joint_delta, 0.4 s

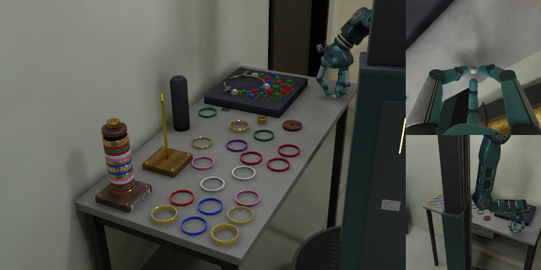R joints -34 -16 94 40 -67 100, 226 174 29, 0 -1 -100, 20 -98 1, 24, tips 0 -20 152, 17 10 153, -18 10 153. Torso joints 830. Base. Camera -1338 158 739, 83 25 -49, 26 -96 -5

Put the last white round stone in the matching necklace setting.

R503508459513522473485t500508500i493496499m506496500 B500500500
